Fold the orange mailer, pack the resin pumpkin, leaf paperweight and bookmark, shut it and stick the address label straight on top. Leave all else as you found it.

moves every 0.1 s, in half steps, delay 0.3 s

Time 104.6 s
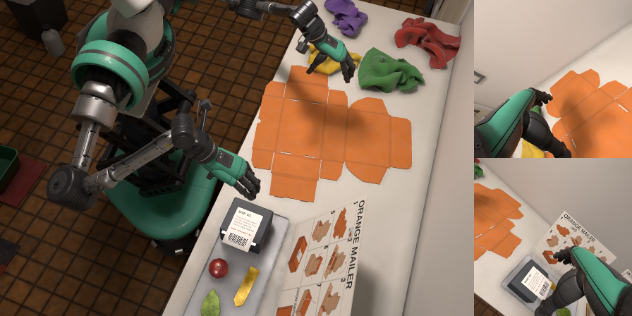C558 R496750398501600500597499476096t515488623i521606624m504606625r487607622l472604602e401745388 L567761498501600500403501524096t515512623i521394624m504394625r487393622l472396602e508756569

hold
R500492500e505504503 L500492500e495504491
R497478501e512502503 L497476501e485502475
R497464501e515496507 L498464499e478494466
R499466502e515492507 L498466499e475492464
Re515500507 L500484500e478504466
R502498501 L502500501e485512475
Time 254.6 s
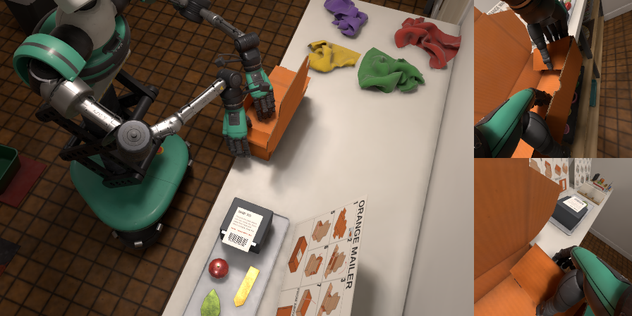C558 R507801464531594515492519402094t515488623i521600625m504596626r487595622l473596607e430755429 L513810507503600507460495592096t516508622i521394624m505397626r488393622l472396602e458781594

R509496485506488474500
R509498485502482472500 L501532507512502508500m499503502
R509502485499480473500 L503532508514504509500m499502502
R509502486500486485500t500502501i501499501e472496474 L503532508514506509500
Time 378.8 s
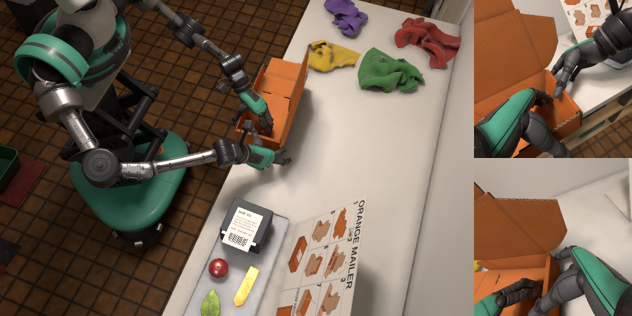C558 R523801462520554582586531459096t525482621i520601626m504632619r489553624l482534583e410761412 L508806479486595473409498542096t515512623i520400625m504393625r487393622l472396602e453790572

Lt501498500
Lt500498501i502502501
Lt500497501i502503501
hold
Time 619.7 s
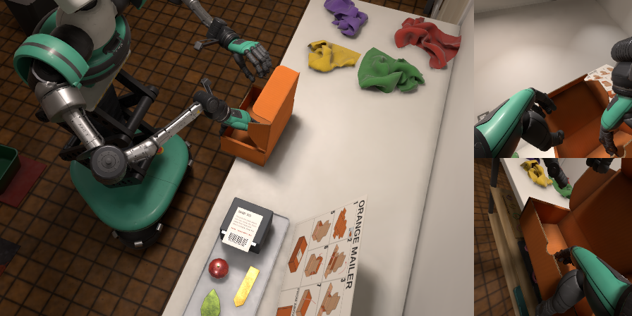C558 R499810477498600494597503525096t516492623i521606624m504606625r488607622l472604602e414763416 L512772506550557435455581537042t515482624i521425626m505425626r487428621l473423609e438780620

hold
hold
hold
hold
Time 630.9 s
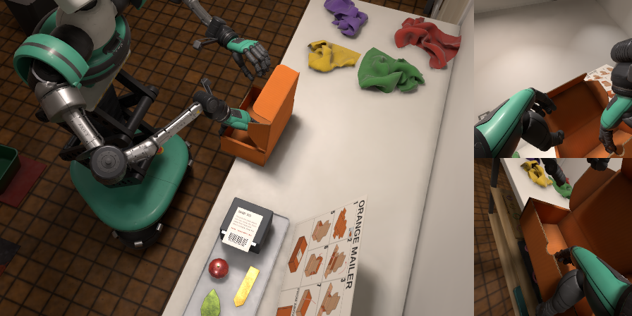C558 R499810477498600494597503525096t515492623i521606624m504606625r488607622l472604602e414763415 L512772507550557435454581537042t515482624i521425626m505425626r488425621l473423609e437780620

hold
R489492499499508517500t500503502i500499500m501492502r500499500l500499500 L498508495508496512500i500502500m499502500r500501500
R483452499500516515500t500506502i500494501m500491501r500493500l501495503 L493516490517490525500t500498500r500502500l500502500
R472422489499522506500t500504501i500489501m500488500r500488500l501492504 L489518490521488530500t501490499i500506499m500503499
R458414476500526496500t499500500i500486501m500492499r500489500l500489505 L486516491523488531500t500499500i500502499m500501499
R448418465501528489500i500488500m500490499r500489500l500491504 L482514492523488531500t500493499i500505499m500503499
R444424465501526489500t500498500i500489500m500489500r500489500l500491502e459470459 L485516491522488532500t499503501i500498501m500500501
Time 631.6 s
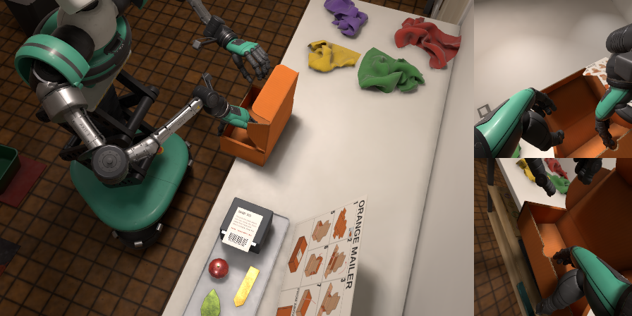C558 R497805477494600495598507518089t516496625i521601625m504598626r488602622l472600605e414762415 L512774506545567441444573540039t515481624i521427626m504427626r488426621l473424609e441778620

R431442479500518491500i500496500m500493500r500493500l500492501 L485520489522488532500m500499501
R416458496500508496500t501517501i500495500m500498499r500495500l500497500 L487520490523490531500
R409458506499504497500t500501500i500498500m500498500r500499500l500499500 L486518491521490530500
R415456502499502497500t500503499i500496500m500496500r500495500l500498500 L488516492521488530500
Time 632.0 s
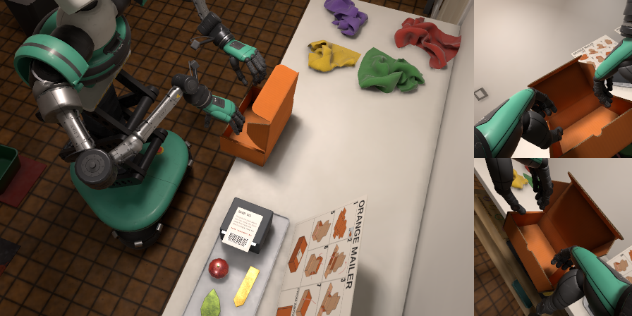C558 R486788470500600496600500500076t515494625i521585625m504586626r488587622l473587609e408757409 L508778505533584456427552544033t515477624i521429625m504428625r488427621l473424609e449775616

R443484485t500503499 L487518490523488531500e539498445
R475524464499502502500t500508499 L489520490523488531500e537496444
R499560455500502504500t500510500 L492528489519490526500e526500455
R507576461t500507500i500495499m500497499 L497538492515494520500
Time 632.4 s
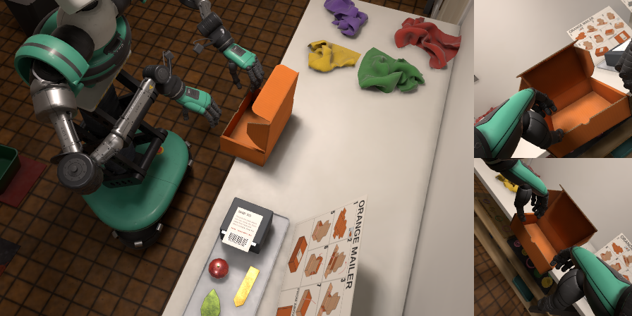C558 R469780471504600495600496498066t515500625i521582626m504582625r488583622l472584609e400753403 L505782503517595472414528543036t515479625i521428626m504427626r488427621l473424609e456776607

R504556478t501522498i500487498m500493499 L501546494509498513500
R502522492t500503500i500501500m499500500 L504552495506500511500
R500502500m500503501 L504556495503500508500
L504554495503502508500
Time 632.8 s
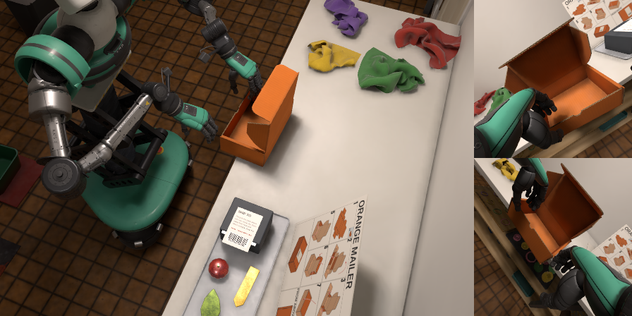C558 R469792463502600495600498497052t515512625i521578625m504579625r488581622l472583609e390754400 L503789502501599485409507540036t515479625i521428626m504427626r488427621l473424609e461776598

L502536496
L501514498
hold
hold
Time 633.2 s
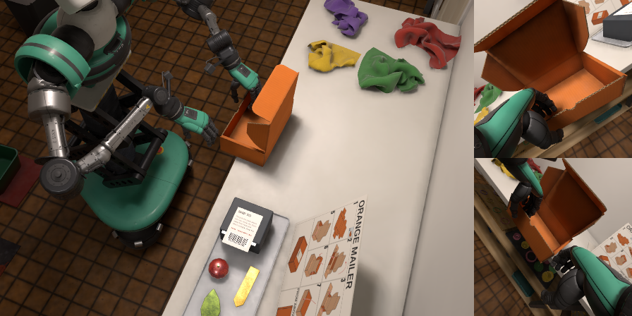C558 R469793462502600495600498497051t515514625i521580625m504580626r488581622l472583609e389755399 L503800501494599487409500541036t515479625i521428626m504427626r488427621l473424609e460778596

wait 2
L500498500
R497498501 L497496501
L496494500
R497498501
hold
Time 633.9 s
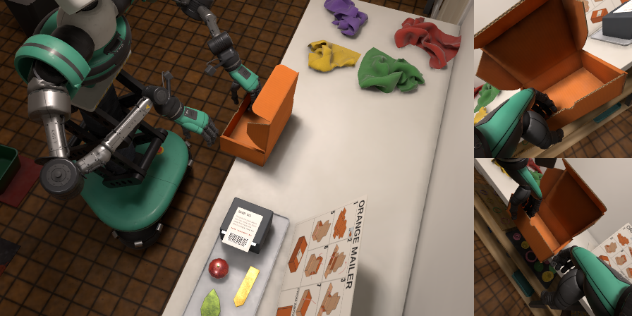C558 R469793462502600495600498497052t515514625i521580625m504580626r488581622l472583609e389755399 L504801501494599487409500542036t515479625i521428626m504427626r488427621l473424609e460779596

hold
Lt500497500i500504500m500503500r500502500l500501500
Lt500494500i500507500m500506500r500505500l500504500
Li500507500
Lt500495500i500507500m500506500r500505500l500504500
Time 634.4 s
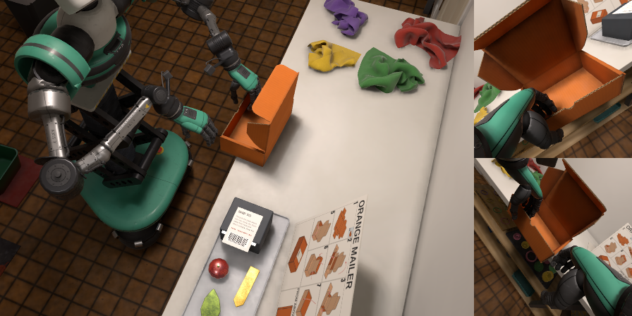C558 R468793462502600495600498497052t515514625i521580625m504580626r488581622l472583609e388755399 L503800501495599487409500541036t515479625i521428626m504427626r488427621l473424609e460778596

Lt500495500i500507500m500506500r500505500l500504500
Lt500495500i500507500m500506500r500505500l500505500
Lt500495500i500507500m500506500r500505500l500505500
Lt500495500i500507500m500506500r500505500l500505500
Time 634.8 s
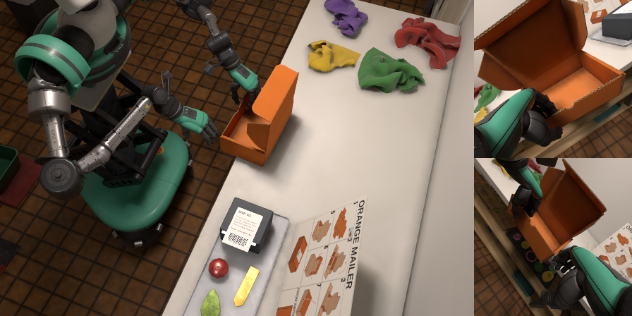C558 R468793462502600495600498497052t515514625i521580625m504580626r488581622l472583609e388755399 L503800501495599487409500541023t515473625i521435626m504434626r488432621l473428609e460778596

Lt500495500i500508500m500506500r500505500l500505500
Lt500495500m500506499r500505500l500505500
Lt500495500i500503499m500506500r500505500l499506500
Lt500498499i500502499m500502499r500505500l499506500
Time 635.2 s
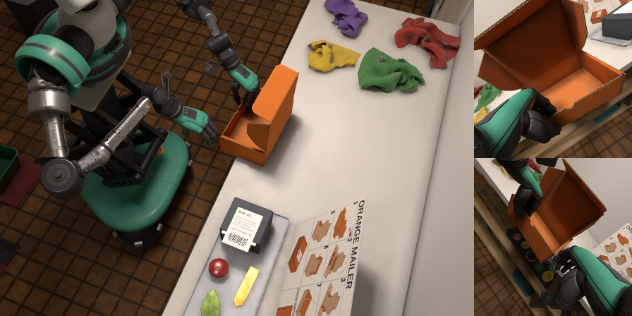C558 R468793462502600495600498497052t515514625i521580625m504580626r488581622l472583609e388755399 L503800501495599487409500541009t515467625i521444626m504441626r488438621l473435610e460779596

Lt501493497i500506498r500509500l500510500
Lt501486495i500508497m500501498r500508500l500509500
Lt502481493i499510496m500503498r500506500
Lr501503499
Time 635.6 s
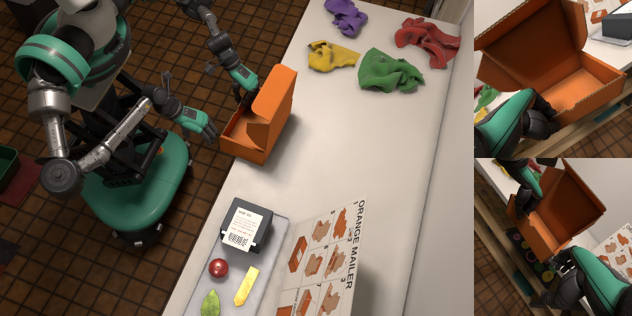C558 R468793462502600495600498497052t515514625i521580625m504580626r488581622l472583609e388755399 L503800501495599487409500541000t515464625i521449626m504448626r488445622l472442610e460778596

Lt502481493r501504498
hold
Lr500503499
hold
hold
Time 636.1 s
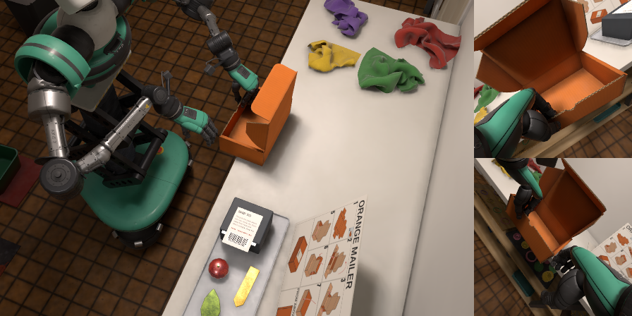C558 R468793462502600495600498497052t515514625i521580625m504580626r488581622l472583609e388755399 L503800501494599487409500542000t515464624i521451625m504450623r487451622l472450610e460779596

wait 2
Lr501504498
L502500496
L513500473500498500500
L528498445500494500500
L535498426500494500500
L536498422501494498500
L536498422501494498500
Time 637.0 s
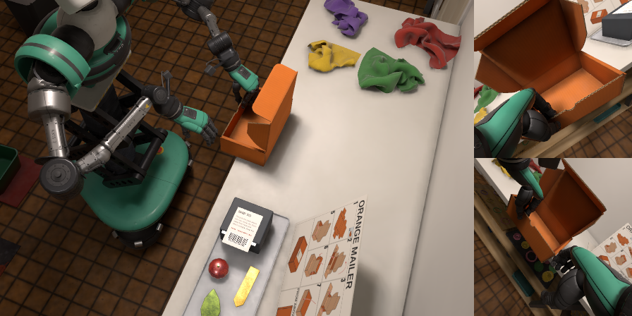C558 R468793463502600495600498497052t515514625i521580625m504580626r488581622l472583609e388755399 L504800499495599487409500541000t515464624i521451625m504450623r487451622l472451610e460779594

L535498424499494497500
L530498435498496499500
L523498451498496499500
L514500471
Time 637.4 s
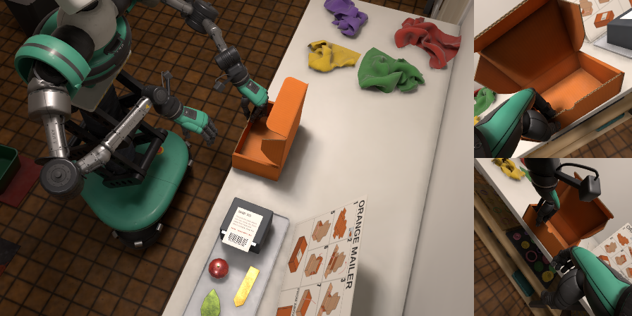C558 R468793462502600495600498497052t515514625i521580625m504580626r488581622l472583609e389755399 L511800484495599488407500537000t515464624i521451625m504450623r487452622l472451610e465778577

hold
Li500508497
L499498502
Lt501485495i499506498r501503499
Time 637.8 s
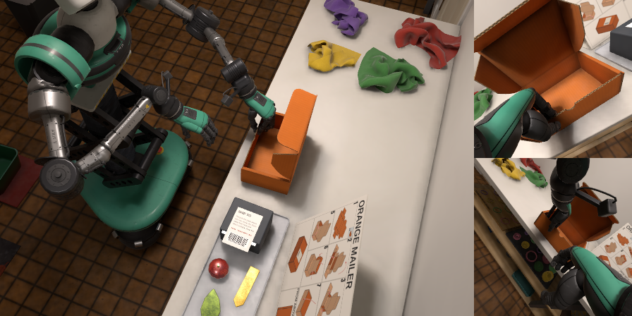C558 R468793462502600495600498497052t515514625i521580625m504580626r488581622l472583609e389755399 L516800473495599487406500535000t515464624i521451625m504450623r487452622l472451610e467776566

Lt500494498i499502499r500501500
Lt500501500i499500500m500499500r500499500
Lt500501500i500499500l500498500
Lt500501500i500498501m500497500r500498500l500497500
Lt500502500i500496501m500497500r500497500l500496500
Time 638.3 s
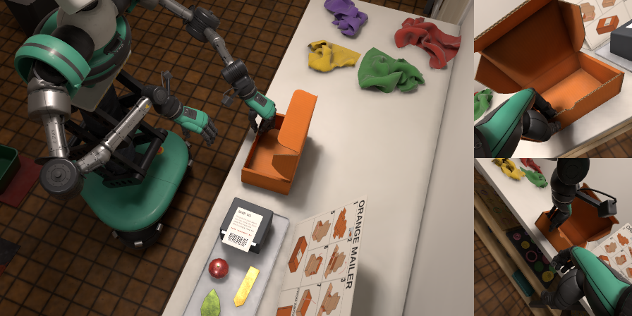C558 R468793462502600495600498497052t515514625i521580625m504580626r488581622l472583609e388755399 L517800473495599487406500535000t515464624i521450625m504450623r487451622l472451610e467776566

Lt500504500i500492501m500494501r500493500l500495500
Lt500510499i500481499m500488501r500488500l500487500
Lt500513499i500479500m500486501r500485500l500484500
Lt500513500i500481498m500485501r501484500l500481500
